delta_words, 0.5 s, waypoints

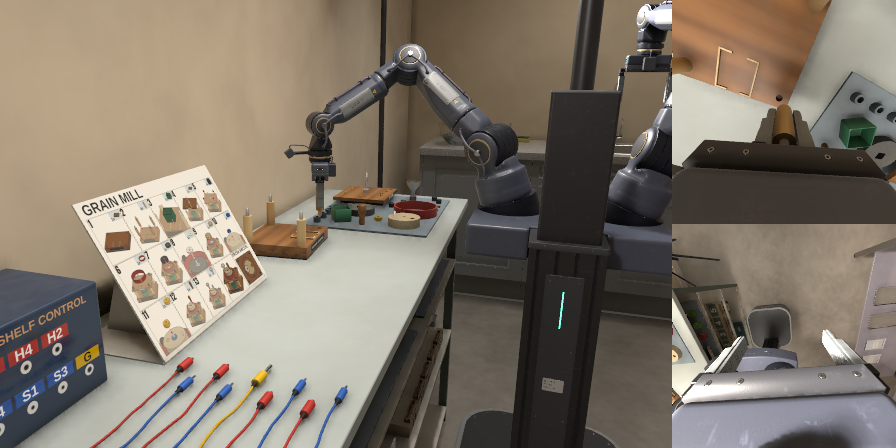R 900 75 1667, 0 100 0, 94 0 -35, 110. L -45 365 1565, 0 100 0, -3 0 100, 23. Base. Camera 474, 0 27 96, 100 0 0

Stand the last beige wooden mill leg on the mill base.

R right 0 L left 2 down 12 near 11 tipaway 0 close 12 B500500500
